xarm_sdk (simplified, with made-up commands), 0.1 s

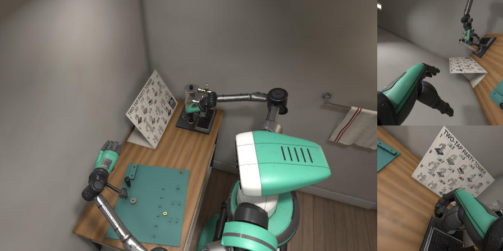R 440 -470 939, 1 0 -100, 100 -3 1, 23, tips 15 27 124, 24 65 125, 6 64 125, -10 43 56, -22 42 51. L 642 29 1161, 42 -50 -76, 14 86 -49, 96, tips 15 12 123, 21 -106 124, 4 -106 125, -13 -107 122, -28 -104 102. Base. Camera 169 502 2084, 18 -62 -76, -95 -30 2
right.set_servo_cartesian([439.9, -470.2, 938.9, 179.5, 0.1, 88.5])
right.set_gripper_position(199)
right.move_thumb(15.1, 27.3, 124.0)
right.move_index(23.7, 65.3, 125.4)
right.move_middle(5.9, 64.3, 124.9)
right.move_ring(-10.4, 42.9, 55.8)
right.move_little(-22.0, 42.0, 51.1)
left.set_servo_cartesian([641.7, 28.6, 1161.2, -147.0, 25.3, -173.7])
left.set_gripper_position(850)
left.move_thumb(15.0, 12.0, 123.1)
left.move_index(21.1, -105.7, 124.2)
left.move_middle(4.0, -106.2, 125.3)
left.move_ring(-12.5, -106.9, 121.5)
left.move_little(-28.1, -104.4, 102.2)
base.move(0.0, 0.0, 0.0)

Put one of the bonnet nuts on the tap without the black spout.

right.set_servo_cartesian([436.4, -498.4, 991.5, 179.5, 0.1, 87.0])
right.set_gripper_position(70)
right.move_thumb(17.1, 47.0, 118.0)
right.move_index(22.3, 54.8, 122.4)
right.move_middle(5.4, 55.8, 121.1)
right.move_ring(-10.6, 43.2, 55.6)
right.move_little(-21.4, 41.1, 50.8)
left.set_servo_cartesian([642.0, 28.7, 1161.2, -147.0, 25.4, -173.7])
base.move(0.1, -0.1, 0.0)
